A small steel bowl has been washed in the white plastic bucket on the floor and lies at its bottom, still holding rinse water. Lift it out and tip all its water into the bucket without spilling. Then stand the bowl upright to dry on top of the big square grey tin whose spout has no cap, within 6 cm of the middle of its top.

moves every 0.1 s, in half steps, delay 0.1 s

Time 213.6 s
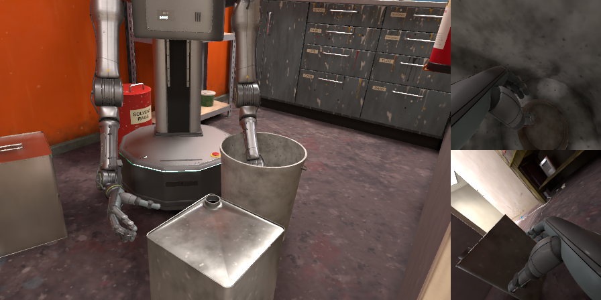C525 R444659452593518468468498405114t518487647i525624648m505625649r485625645l467623622e393585541 L549710540498598482459483410044t518475648i525413649m505413650r485413645l467410630e525591581

L500512508
hold
hold
hold
hold
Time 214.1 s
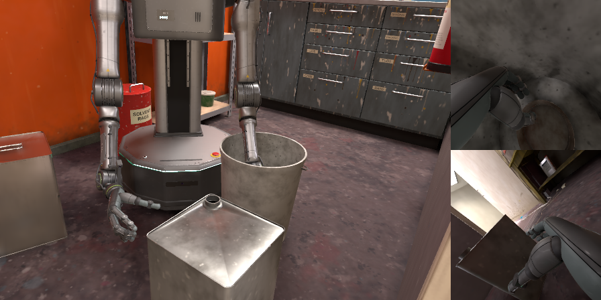C525 R444659452593518468468498405114t518487647i525624648m505625649r485625645l467623622e393585541 L549712542498598483457484411044t518475648i525413649m505413650r485413645l467410630e525591579

hold
hold
L500496500
hold
hold
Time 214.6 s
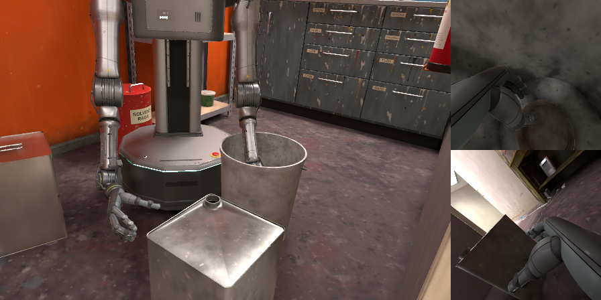C525 R444659452593518468468498405114t518487647i525624648m505625649r485625645l467623622e393585541 L549712542498599483457484411044t518475648i525413649m505413650r485413645l467410630e525591579

hold
L498506504499500501500t500497500i500502500m500504499r500503500l500503500
L500516506494500503500t500496500i500504500m500506499r500505500l500505500
L501526507490500504500t500496500l500505500
L501530507489500505500t500497500i500504500m500504500r500505500l500505500
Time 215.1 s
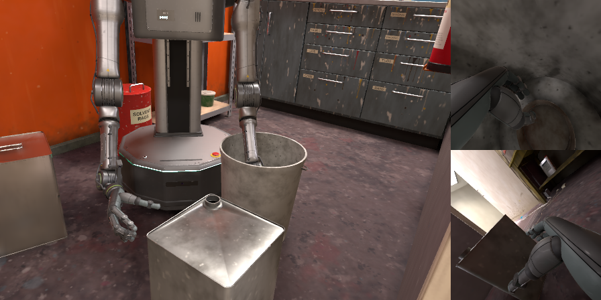C525 R444659452593518468468498405114t518487647i525624648m505625649r485625645l467623622e393585541 L549714542497598481458482411038t518472648i525416649m505418649r485417645l467414630e526590578

L500532506487500507500t500497500i500504500m500504500r500505500l500505500
L501528504486500508500t500497500i500504500m500504500r500505500l501505500
L503520503487500507500t500497500i500504500m500504500r500505500l501505500
L503512503490500504500t500497500i500504500m500504500r500505500l500505500
L500506503t499496500i500504500m500504500r500505500l500505500
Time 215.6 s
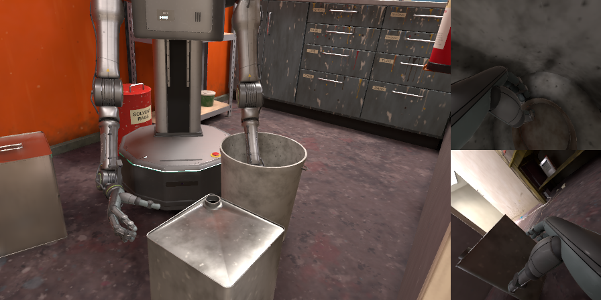C525 R444659452593518468468498405114t518487647i525624648m505625649r485625645l467623622e393585541 L549720543492596472459471413027t518468648i525422649m505424649r485424645l467422630e528589576

Lt499496500i500504500m500504500r500505500l500505500
Lt500496500i500504500m500504500r500505500l500505500
Lt500496500i500504500m500504500r500505500l500505500
Lt500496500i500504500m500504500r500505500l500505500
Lt500496500i500504500m500504500r500505500l500505500
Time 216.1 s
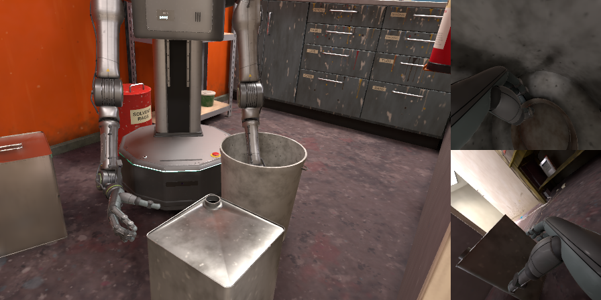C525 R444659452593518468468498405114t518487647i525624648m505625649r485625645l467623622e393585541 L549721543492595470459470414015t518462648i525428649m505430649r485432645l467430630e528589575

Lt500496500i500504500m500504500r500505500l500505500
Lt500496500i500505500m500504500r500504500l500504500
Lt500496500i500505500m500504500
Lt500496500i500505500m500504500
Lt500496500i500505500m500503500
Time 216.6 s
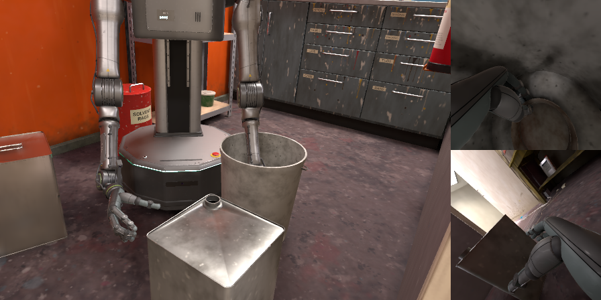C525 R444659452593518468468498405114t518487647i525624648m505625649r485625645l467623622e393585541 L549721543492595471459470414003t518456648i525435649m505437649r485438645l467436630e528589575

Lt500494498i500503498m500501499r500502500l500502500
Lt502479492i499511495m500504497r500503500l500503500
Lt504466483i499518491m500508495
Lt505463481i498521490m501510495
Li497522490m501511495r500501500
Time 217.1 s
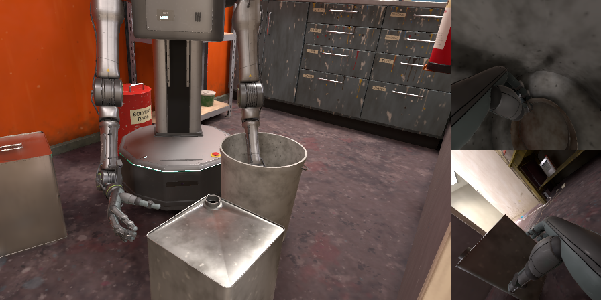C525 R444659452593518468468498405114t518487647i525624648m505625649r485625645l467623622e393585541 L549721543492595471459470414000t519452647i528437649m504438648r485441645l467439630e528589575

L501496499t503471487i494517492m501509496
L502494496499502501500t502476490i495515493m500508496
L503492489
L505488485499504501500t505476490
L508482476499506499500
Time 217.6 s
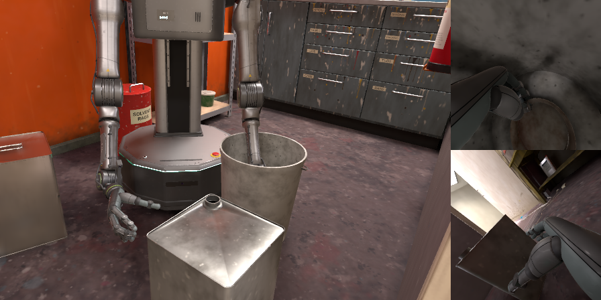C525 R444659452593518468468498405114t518487647i525624648m505625649r485625645l467623622e393585541 L549720542491595471458470414000t517452647i525437649m505437649r485442645l467439630e528589576

L511476471499510499500
L514472468497516500500t505471487i498517493m501509496
L516466465499520501500t506468484i498519491m501510495
L518462464499524501500t506464482i498522490m501511495
L518458464499528501500
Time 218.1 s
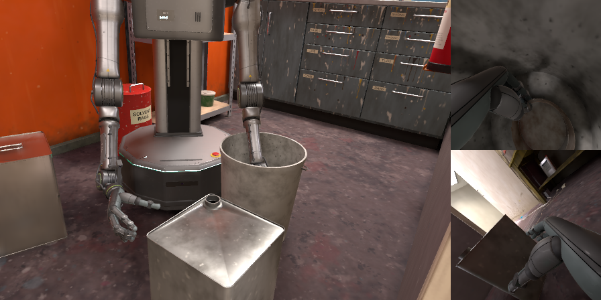C525 R444659452593518468468498405114t518487647i525624648m505625649r485625645l467623622e393585541 L552715535488595471450469419000t517453647i522436649m505438648r485442645l467439630e529591581

L519452465497534500500
L518446472497540500500m500511494
L516440474496542501500
L511438476497544503500
L506436480497546503500
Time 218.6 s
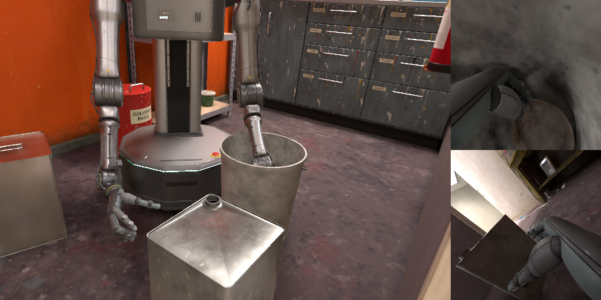C525 R444659452593518468468498405114t518487647i525624648m505625649r485625645l467623622e393585541 L555705529480595475430468436000t518453647i527438649m505438649r485442645l467439630e529593591

L502434484497546503500
L497432491499546501500
L494430494499546501500t506463481i496520490
L493428498497546503500
L492426500497544503500
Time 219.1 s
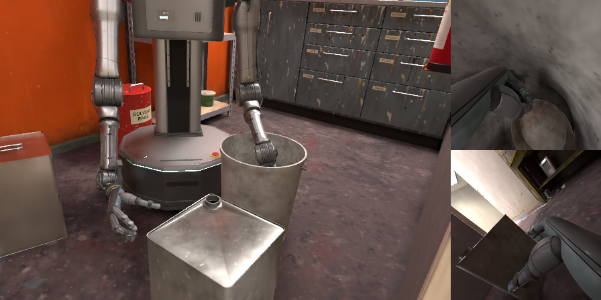C525 R444659452593518468468498405114t518487647i525624648m505625649r485625645l467623622e393585541 L554691526472594483413467463000t518453647i525438649m505438648r485442645l467439630e528595603

L491422503497544503500
L491418503499546501500
L491416503499546501500
L493414501499546501500
L494412497499546501500
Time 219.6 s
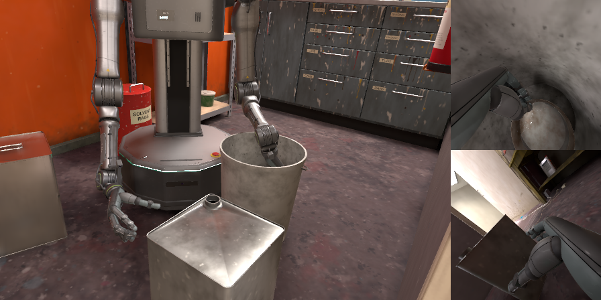C525 R444659452593518468468498405114t518487647i525624648m505625649r485625645l467623622e393585541 L553674527467594493406467495000t517453647i524437649m505438648r485442645l467439630e527596613

L496410496499546501500t506462481i499522490m501511495r500501500l500501500
L496408493500546503500
L496408493501546501500
L497406491501548501500
L496404490500548500500
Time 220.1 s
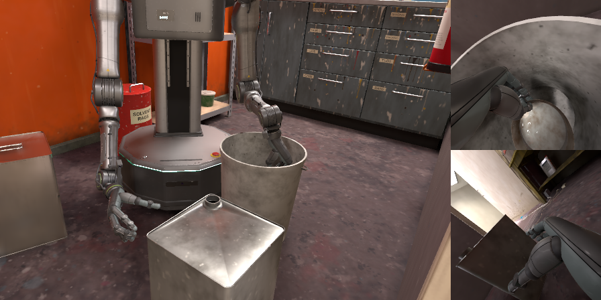C525 R444659452593518468468498405114t518487647i525624648m505625649r485625645l467623622e393585541 L552655526466594504410466527000t518452647i528438649m506437649r485442645l467440630e530595617

L498402486500548503500
L498400483500546503500
L499398479500546503500
L501396477501546501500
L501400477501546501500
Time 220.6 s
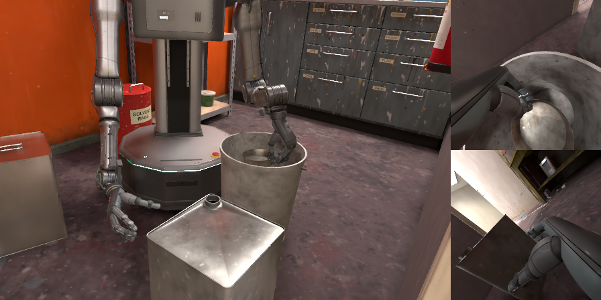C525 R444659452593518468468498405114t518487647i525624648m505625649r485625645l467623622e393585541 L551634523470594516424466556000t518453647i528438649m506437649r485442645l467440630e540594613

L501408480501542501500
L500424483501534501500
L500442489500524503500
L500464492500516500500
hold
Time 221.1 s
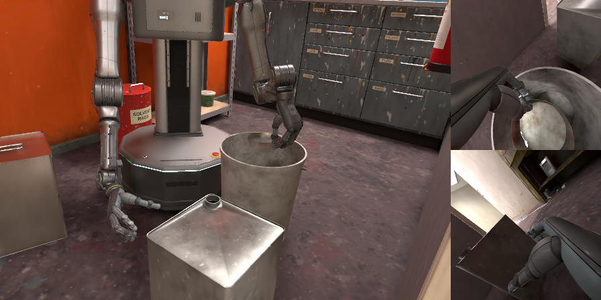C525 R444659452593518468468498405114t518487647i525624648m505625649r485625645l467623622e393585541 L552617520475594523442466574000t518452647i528438649m506437649r485442645l467440630e550591606

L499492499
L499496501501500501500
hold
hold
hold
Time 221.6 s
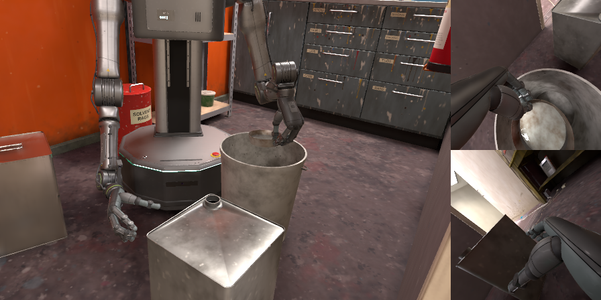C525 R444659452593518468468498405114t518487647i525624648m505625649r485625645l467623622e393585541 L552616520475594524444466575000t518452647i528438649m506437649r485442645l467440630e550590605

hold
hold
hold
hold
hold
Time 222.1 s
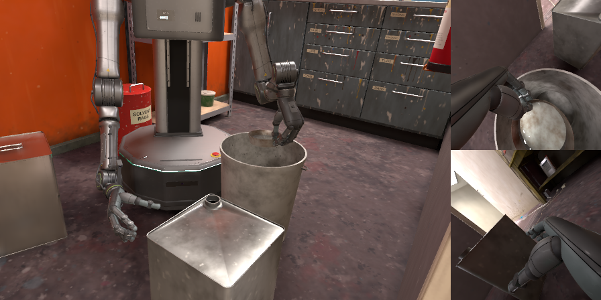C525 R444659452593518468468498405114t518487647i525624648m505625649r485625645l467623622e393585541 L552616520475594524443466575000t518452647i528438649m506437649r485442645l467440630e550590605

hold
hold
Lm499513493
hold
hold
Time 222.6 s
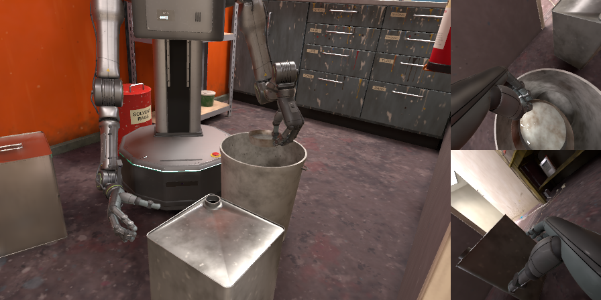C525 R444659452593518468468498405114t518487647i525624648m505625649r485625645l467623622e393585541 L552616520475594524443466575000t518453647i528438649m504438649r485442645l467440630e550590605

hold
hold
hold
hold
hold
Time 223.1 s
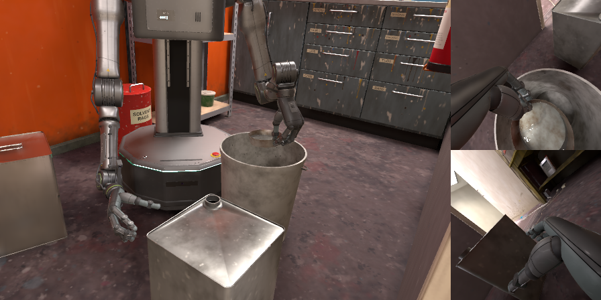C525 R444659452593518468468498405114t518487647i525624648m505625649r485625645l467623622e393585541 L552616520475594524443466575000t517453647i528438649m503438649r485443645l467440630e550590605

hold
Lt507462480i495522489
hold
hold
hold
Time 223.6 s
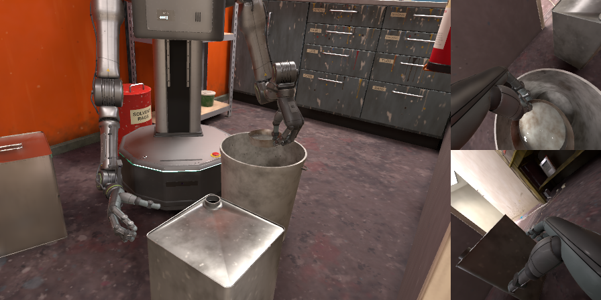C525 R444659452593518468468498405114t518487647i525624648m505625649r485625645l467623622e393585541 L552616520475594524443466575000t517453647i527438649m503438648r485443645l467440630e550590605

hold
hold
hold
hold
hold
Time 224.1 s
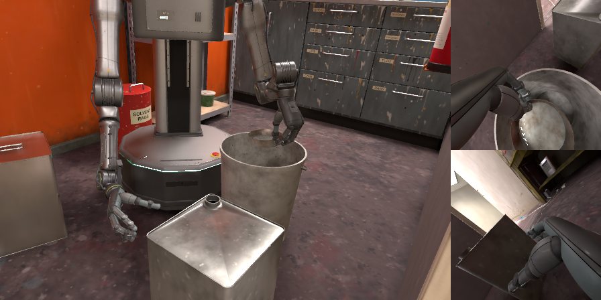C525 R444659452593518468468498405114t518487647i525624648m505625649r485625645l467623622e393585541 L552616520475594524443466575000t517453647i527438649m503438648r485443645l467440630e550590605

Lt506462480m503513493
hold
hold
hold
hold
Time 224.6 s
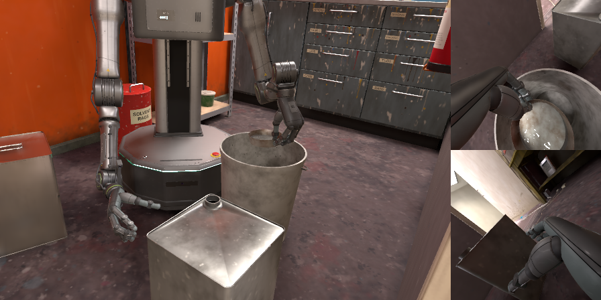C525 R444659452593518468468498405114t518487647i525624648m505625649r485625645l467623622e393585541 L552616520475594524443466575000t517453647i527438649m504438649r485443645l467440630e550590605

hold
hold
hold
hold
hold
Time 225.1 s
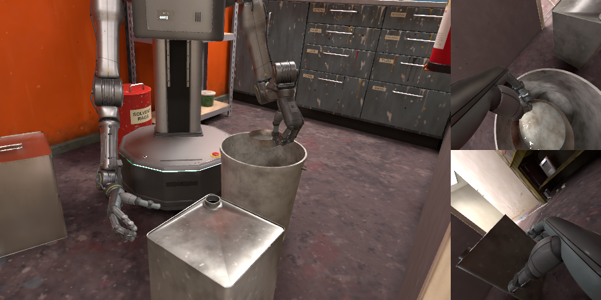C525 R444659452593518468468498405114t518487647i525624648m505625649r485625645l467623622e393585541 L552616520475594524443466575000t517453647i527438649m504438649r485443645l467440630e550590605

hold
hold
hold
hold
Li496523488
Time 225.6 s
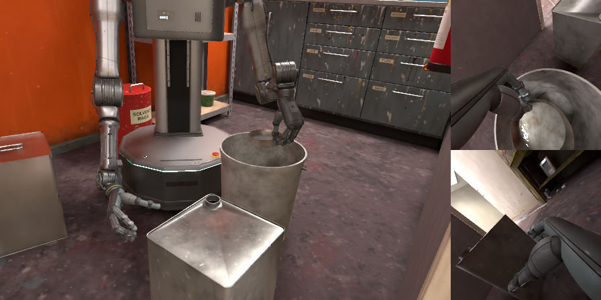C525 R444659452593518468468498405114t518487647i525624648m505625649r485625645l467623622e393585541 L552616520475594524443466575000t517453647i527438649m504438649r485443645l467440630e550590605

hold
hold
hold
hold
hold
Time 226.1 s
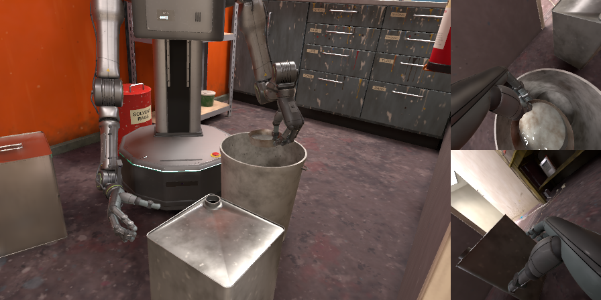C525 R444659452593518468468498405114t518487647i525624648m505625649r485625645l467623622e393585541 L552616520475594524443466575000t517453647i526438649m504438649r485443645l467440630e550590605

hold
hold
hold
hold
hold
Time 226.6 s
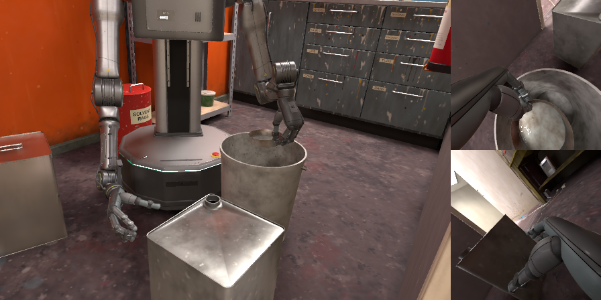C525 R444659452593518468468498405114t518487647i525624648m505625649r485625645l467623622e393585541 L552616520475594524443466575000t517453647i526438649m504438649r485443645l467440630e550590605

hold
hold
hold
hold
hold
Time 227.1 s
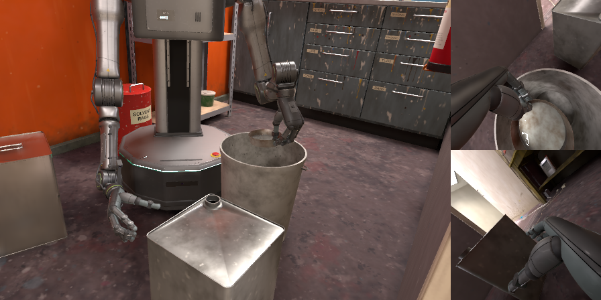C525 R444659452593518468468498405114t518487647i525624648m505625649r485625645l467623622e393585541 L552616520475594524443466575000t517453647i526438649m504438649r485443645l467440630e550590605

hold
hold
hold
hold
hold
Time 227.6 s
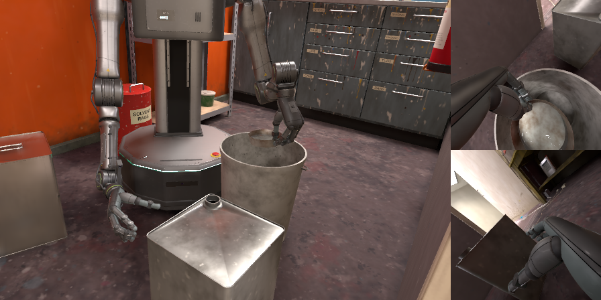C525 R444659452593518468468498405114t518487647i525624648m505625649r485625645l467623622e393585541 L552616520475594524443466575000t517453647i526438649m504438649r485443645l467440630e550590605

hold
hold
hold
hold
hold
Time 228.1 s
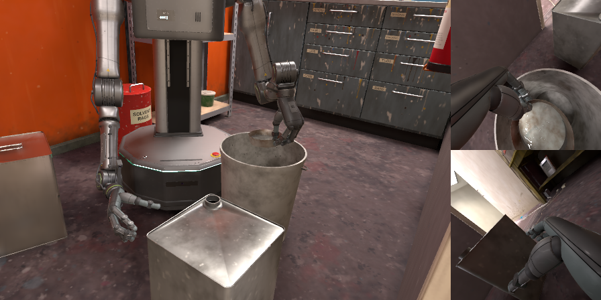C525 R444659452593518468468498405114t518487647i525624648m505625649r485625645l467623622e393585541 L552616520475594524443466575000t517453647i526438649m504438649r485443645l467440630e550590605

hold
hold
hold
hold
hold
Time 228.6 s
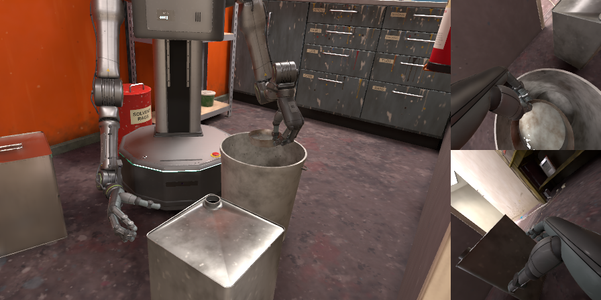C525 R444659452593518468468498405114t518487647i525624648m505625649r485625645l467623622e393585541 L552616520475594524443466575000t517453647i526438649m504438649r485443645l467440630e550590605

hold
hold
hold
hold
hold
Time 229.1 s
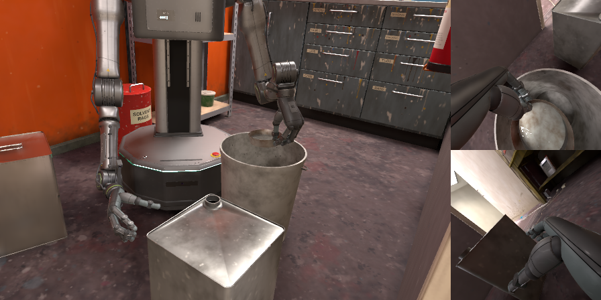C525 R444659452593518468468498405114t518487647i525624648m505625649r485625645l467623622e393585541 L552616520475594524443466575000t517453647i526438649m504438649r485443645l467440630e550590605

hold
hold
hold
hold
hold
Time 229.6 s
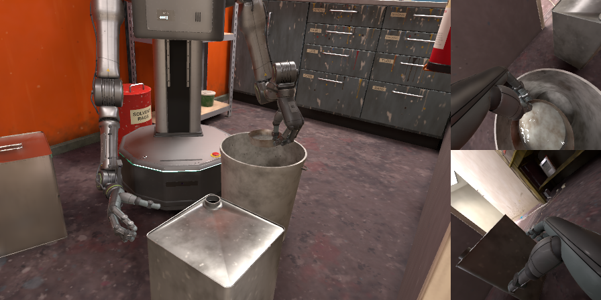C525 R444659452593518468468498405114t518487647i525624648m505625649r485625645l467623622e393585541 L552616520475594524443466575000t517453647i526438649m504438649r485443645l467440630e550590605

R494498494498504504500 L500490497494500500500
R486502488497506511500 L500482492487500501500
R475506477494512522500 L499472487479500501500
R465510469492518532500 L499466484473500501500
R457512466493520539500 L498460483469500499500
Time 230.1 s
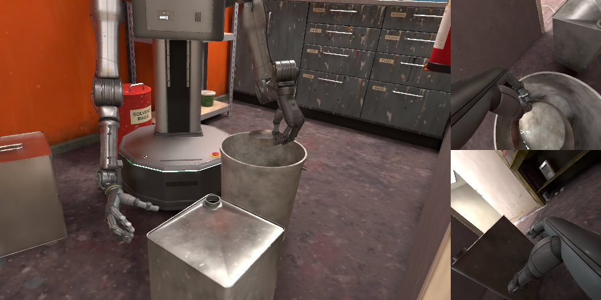C525 R441660449590525463464493407114t518487647i525624648m505625649r485625645l467623622e392586543 L552613518475596516443472578000t517453647i526438649m504438649r485443645l467440630e552590608

R453512465495522544500 L498458483465500500500
R451508469499520545500 L498458486463500499500
R454506472503518547500 L497458489462500500500
R457502478506514547500 L499458490462500500500
R462498481509508547500 L499460493462500500500
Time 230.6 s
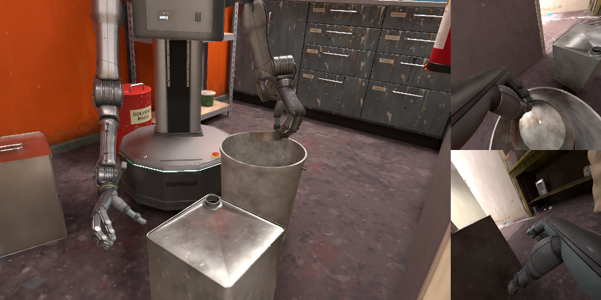C525 R430664442571551452456478413114t518487647i525624648m505625649r485625645l467623622e389590552 L552605513476597491444494582000t517453647i526438649m504438649r485443645l467440630e553589618

R473492487511502547500 L497460497462500500500
R485484490514496544500 L497462500462498500500
R496478496513492537500 L498466504466500499500
R506476497512490527500 L498474507473500501500
R510476502511486520500 L498480507477500499500
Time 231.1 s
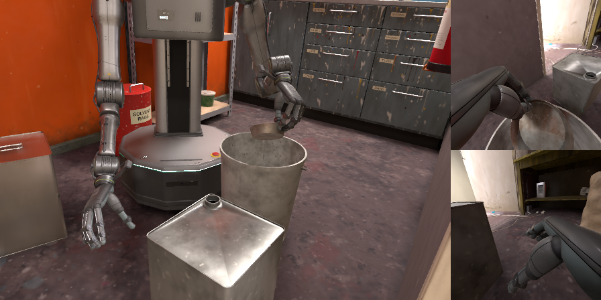C525 R425663439551574457464473411114t518487647i525624648m505625649r485625645l467623622e389592558 L551597511476591465444516581000t517453647i526438649m504438649r485443645l467440630e553588631

R516476502508484517500 L498482507479500501500
R528466501508478520500 L497478511473500501500
R542452501509470521500 L497474517466500499500
R555438503508462523500 L498470524459498500500
R564430506506458521500 L499470531455498499500t507462480r501505497
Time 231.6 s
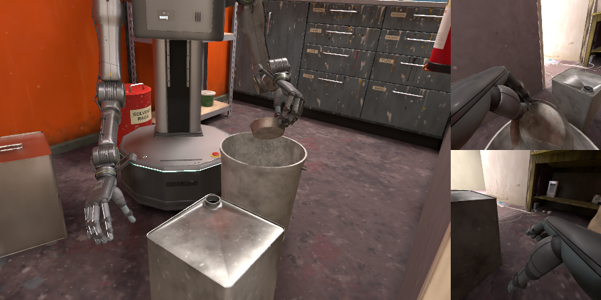C525 R431657440545584471482476405114t518487647i525624648m505625649r485625645l467623622e390592558 L551593513476582448444532576000t517453647i526438649m504438649r485443645l467440630e549587644

R569426509504454518500 L498472538453500500500
R571422508501454516500 L497476544452500499500
R570420510498452513500 L496478548450500500500r501502499
R569418512497452511500 L497480552450500500500
R569416515494452508500 L499484554450500500500
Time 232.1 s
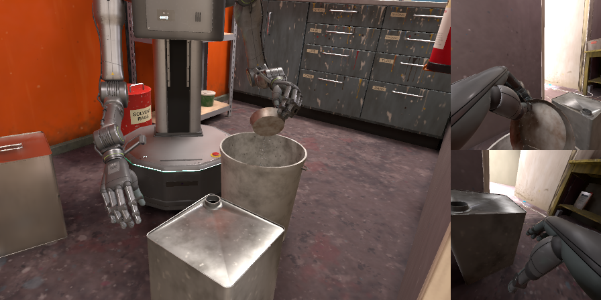C525 R445641442540591486518477404114t518487647i525624648m505625649r485625645l467623622e394590554 L551587520477560423444556560000t517452647i526438649m504438648r485444644l467440630e540582662

R566416514491452508500 L499488554450500500500
R563416517490452507500 L497492552450500500500
R559418519489452505500 L497496552450500500500
R557418520487452504500 L497500552452500499500
R556418521484454504500 L497502549452500499500
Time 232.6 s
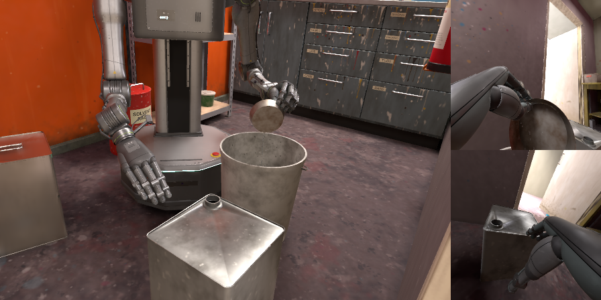C525 R459624446537592493552473419114t518487647i525624648m505625649r485625645l467623622e398588549 L551584530477528407444575536000t517452647i526438649m504438648r485444644l467440630e531579670

R552418523484454504500 L497506547455500499500
R549418525482454504500 L497508541458500499500
R545422527482456504500 L498510535462500500500
R542426527480458502500 L498510530467502501500t507462480r500501500
R532438522484464501500 L498510524473502501500
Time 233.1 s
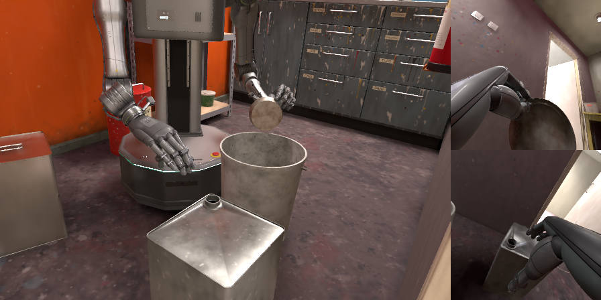C525 R470607452536593493576466445114t518487647i525624648m505625649r485625645l467623622e403585543 L551584540478499402445583511000t517452647i526438649m504438648r485444644l467440630e527582667

R522454518489472500500 L498508518480502499500
R511472509494484500500 L498504510486500500500
R504486504
hold
hold
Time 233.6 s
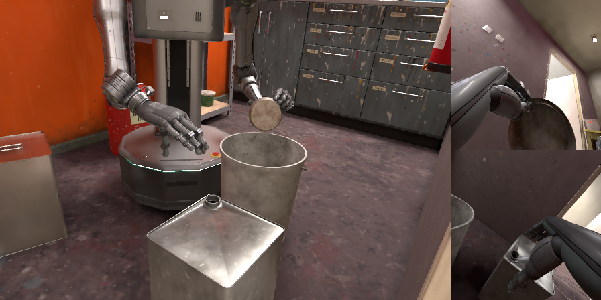C525 R474599454537593492584464460114t518487647i525624648m505625649r485625645l467623622e404583540 L550586543478487403445583501000t517452647i526438649m504438649r485443644l467440630e526583664

hold
hold
hold
hold
R499496501
